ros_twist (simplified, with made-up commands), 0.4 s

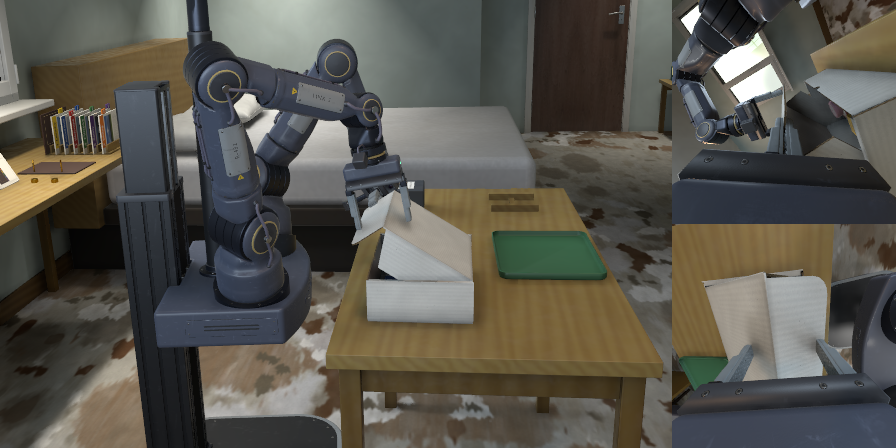R 337 -174 177, 18 -2 -98, -97 14 -18, 91. L 328 -13 161, -14 -99 -1, 55 -7 -83, 2. Base. Camera 256 -1703 643, -1 96 -30, 100 0 -4

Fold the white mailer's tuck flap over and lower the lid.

right_twist: {linear: {x: 0.000, y: 0.002, z: 0.000}, angular: {x: 0.00, y: 0.00, z: 0.00}}
right_gripper: {position: 0.090}
left_twist: {linear: {x: 0.083, y: 0.066, z: 0.019}, angular: {x: 0.33, y: -0.35, z: -0.21}}
left_gripper: {position: 0.023}
cmd_vel: {linear: {x: 0.000, y: 0.000}, angular: {z: 0.000}}
